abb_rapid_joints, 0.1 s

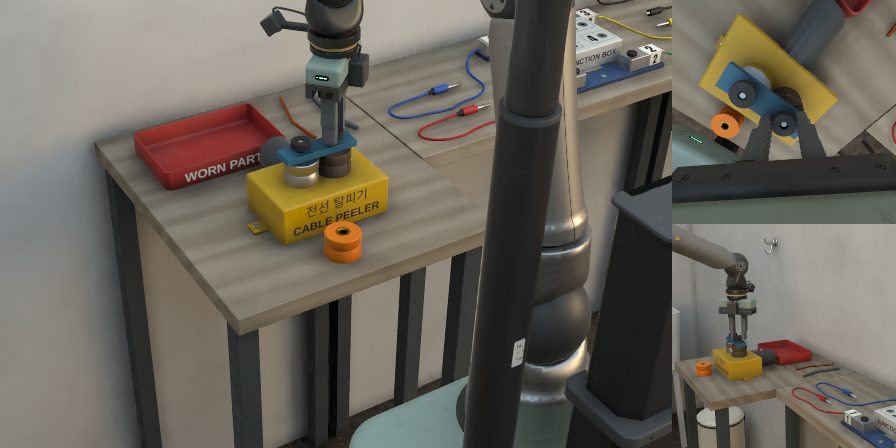R joints -2 6 1 108 0 66 139, 460 23 126, 0 0 -100, 69 -72 0, 27. Torso joints 391. Camera -680 709 911, 70 -42 -58, -51 -86 1
MoveAbsJ [-2.2,6.2,0.9,108.4,-0.1,65.6,139.5], vmax, fine, tool0;
g_MoveTo 26.7;
Set_torso [391.1];

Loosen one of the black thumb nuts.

MoveAbsJ [-1.9,6.2,1.3,108.4,-0.2,65.6,133.8], vmax, fine, tool0;
g_MoveTo 0.0;
